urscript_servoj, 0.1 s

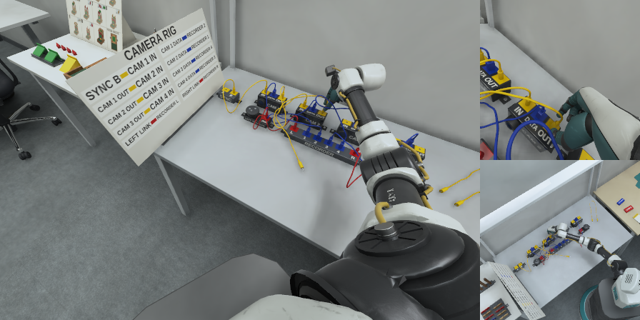R joints 31 53 63 41 -61 27, 508 -672 882, 14 15 -98, 72 -69 0, 12, tips 15 28 124, 15 66 126, 6 44 75, -10 40 66, -21 39 60. Torso joints 310. Base. Head -29 50. Camera 89 -43 1402, 52 -31 -80, -48 -88 3
servoj([0.5406, 0.9293, 1.1009, 0.7172, -1.0679, 0.4657])
rq_move(224)
set_thumb([0.015, 0.028, 0.124])
set_index([0.015, 0.066, 0.126])
set_middle([0.006, 0.044, 0.075])
set_ring([-0.010, 0.040, 0.066])
set_little([-0.021, 0.039, 0.060])
set_torso([0.310])
set_base([0.000, 0.000, 0.0000])
set_head([-0.4993, 0.8669])

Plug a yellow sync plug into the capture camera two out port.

servoj([0.5424, 0.9356, 1.1066, 0.7219, -1.0754, 0.4671])
set_index([0.015, 0.065, 0.126])
set_base([0.000, 0.000, -0.0007])
